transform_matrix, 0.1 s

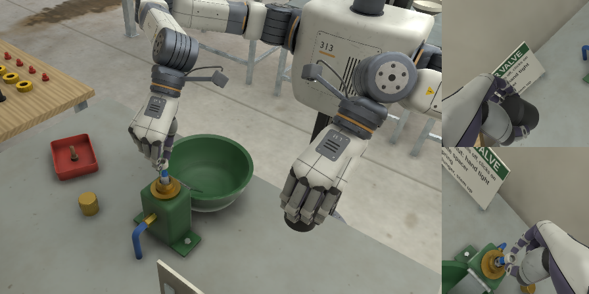R 595 -177 1010, 0 -1 -100, 97 25 0, 9, tips 15 29 124, 16 62 125, 7 45 63, -10 42 56, -22 42 51. L 567 115 1072, 0 0 -100, -99 17 0, 47, tips 15 -13 124, 21 -75 125, 4 -76 125, -12 -68 122, -28 -70 110. Base. Camera 962 214 1508, -63 -42 -65, -59 81 5
right matrix: -0.254 0.967 0.001 0.595 0.967 0.254 -0.006 -0.177 -0.006 -0.001 -1.000 1.010; gripper: 0.009; thumb: 0.015 0.029 0.124; index: 0.016 0.062 0.125; middle: 0.007 0.045 0.063; ring: -0.010 0.042 0.056; little: -0.022 0.042 0.051
left matrix: -0.168 -0.986 0.000 0.567 -0.986 0.168 0.001 0.115 -0.001 0.001 -1.000 1.072; gripper: 0.047; thumb: 0.015 -0.013 0.124; index: 0.021 -0.075 0.125; middle: 0.004 -0.076 0.125; ring: -0.012 -0.068 0.122; little: -0.028 -0.070 0.110
base: 0.000 0.000 0.000

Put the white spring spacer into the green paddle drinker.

right matrix: -0.257 0.966 -0.002 0.595 0.966 0.257 0.003 -0.174 0.003 -0.001 -1.000 1.003; gripper: 0.000; thumb: 0.016 0.042 0.120; index: 0.018 0.049 0.121; ring: -0.011 0.042 0.056
left matrix: -0.169 -0.986 -0.001 0.567 -0.986 0.169 0.001 0.114 -0.001 0.001 -1.000 1.073; gripper: 0.032; thumb: 0.016 -0.039 0.119; index: 0.019 -0.061 0.123; middle: 0.005 -0.066 0.123; ring: -0.012 -0.067 0.121
